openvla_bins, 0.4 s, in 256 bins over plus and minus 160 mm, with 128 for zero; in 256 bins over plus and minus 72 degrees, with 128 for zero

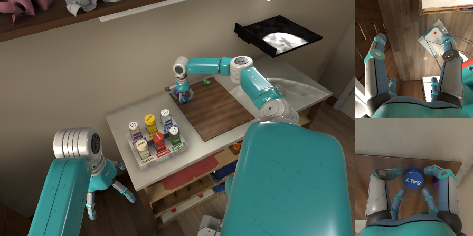R 31 -114 1248, 6 66 75, 23 -74 63, 57, tips 0 -35 123, 35 0 123, 0 35 123, -35 0 123. L -185 194 604, 5 66 75, 36 -71 60, 126, tips 0 73 123, 73 0 123, 0 -73 123, -73 0 123. Base. Camera 1659, -5 -66 -75

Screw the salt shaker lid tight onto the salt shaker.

128 134 134 128 128 128 116 128 128 128 128 128 128 128 128 128 128 128 128 128 128 128 128 128 128 255 128 128 128 128 128 128 128 128 128 128 128 128 128 128 128
